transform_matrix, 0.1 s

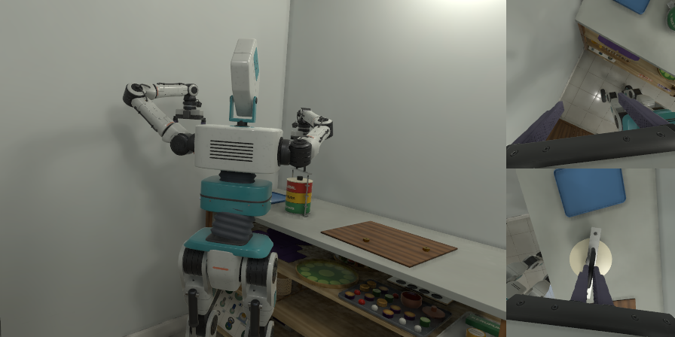R 608 -197 282, 0 0 -100, 57 -82 0, 11. L 331 341 363, 0 0 -100, 0 -100 0, 128. Base. Camera -1365 -388 527, 96 22 -15, 23 -97 6
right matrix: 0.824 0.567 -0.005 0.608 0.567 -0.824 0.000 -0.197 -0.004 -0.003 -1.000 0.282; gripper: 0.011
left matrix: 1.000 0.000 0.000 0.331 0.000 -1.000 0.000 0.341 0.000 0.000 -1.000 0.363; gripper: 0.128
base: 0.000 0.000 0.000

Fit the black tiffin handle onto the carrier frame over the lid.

right matrix: 0.824 0.567 -0.001 0.607 0.567 -0.824 -0.008 -0.196 -0.005 0.006 -1.000 0.279; gripper: 0.000
